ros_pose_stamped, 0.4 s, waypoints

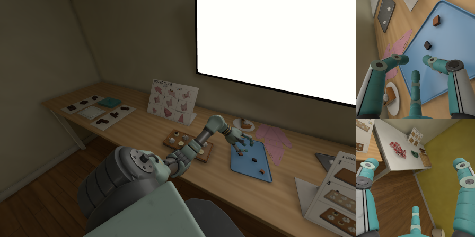R 259 -470 580, 84 -45 -29, -32 -86 40, 142, tips 0 -82 147, 71 41 147, -71 41 147. L 638 222 86, 55 -60 -58, -83 -38 -41, 31, tips 0 24 146, 20 -12 146, -21 -12 147. Base. Head 56 37. Camera 73 72 621, 44 66 -61, 83 -56 0
right_pose: {position: {x: 0.2588, y: -0.4701, z: 0.5801}, orientation: {x: 0.803, y: -0.027, z: 0.533, w: 0.264}}
right_gripper: {position: 0.1421}
right_thumb: {thumb_x: 0.0000, thumb_y: -0.0818, thumb_z: 0.1467}
right_index: {index_x: 0.0707, index_y: 0.0408, index_z: 0.1467}
right_middle: {middle_x: -0.0707, middle_y: 0.0408, middle_z: 0.1467}
left_pose: {position: {x: 0.6383, y: 0.2216, z: 0.0857}, orientation: {x: 0.695, y: -0.554, z: 0.453, w: 0.070}}
left_gripper: {position: 0.0313}
left_thumb: {thumb_x: 0.0000, thumb_y: 0.0236, thumb_z: 0.1462}
left_index: {index_x: 0.0204, index_y: -0.0118, index_z: 0.1464}
left_middle: {middle_x: -0.0206, middle_y: -0.0118, middle_z: 0.1467}
base: {forward: 0.0000, left: 0.0000, turn_left: 0.000}
head: {pan: 0.981, tilt: 0.653}

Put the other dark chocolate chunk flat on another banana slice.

right_pose: {position: {x: 0.2583, y: -0.4694, z: 0.5805}, orientation: {x: 0.804, y: -0.027, z: 0.533, w: 0.264}}
left_pose: {position: {x: 0.6429, y: 0.2092, z: 0.0800}, orientation: {x: 0.695, y: -0.553, z: 0.454, w: 0.069}}
left_gripper: {position: 0.0344}
left_thumb: {thumb_x: 0.0000, thumb_y: 0.0256, thumb_z: 0.1462}
left_index: {index_x: 0.0224, index_y: -0.0128, index_z: 0.1464}
left_middle: {middle_x: -0.0226, middle_y: -0.0128, middle_z: 0.1467}
base: {forward: -0.0001, left: 0.0000, turn_left: 0.000}
